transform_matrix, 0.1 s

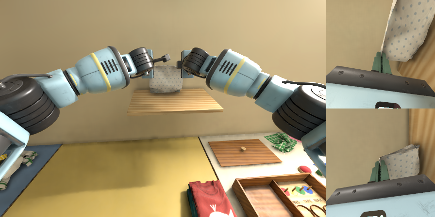R 756 -97 578, 96 8 -26, -26 -2 -97, 3. L 743 60 581, 96 -7 -26, -26 -2 -97, 2. Base. Head 0 30. Camera 108 0 704, 87 0 -50, 0 -100 0
right matrix: 0.085 -0.255 0.963 0.756 -0.996 -0.022 0.082 -0.097 0.000 -0.967 -0.256 0.578; gripper: 0.003
left matrix: -0.062 -0.258 0.964 0.743 -0.997 -0.025 -0.071 0.060 0.042 -0.966 -0.256 0.581; gripper: 0.002
base: 0.000 0.000 0.000
head: 0.000 0.523

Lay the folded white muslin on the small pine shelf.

right matrix: 0.086 -0.269 0.959 0.738 -0.996 -0.021 0.083 -0.099 -0.002 -0.963 -0.270 0.566; gripper: 0.000
left matrix: -0.062 -0.265 0.962 0.724 -0.997 -0.025 -0.071 0.058 0.043 -0.964 -0.263 0.568; gripper: 0.006
head: 0.000 0.524
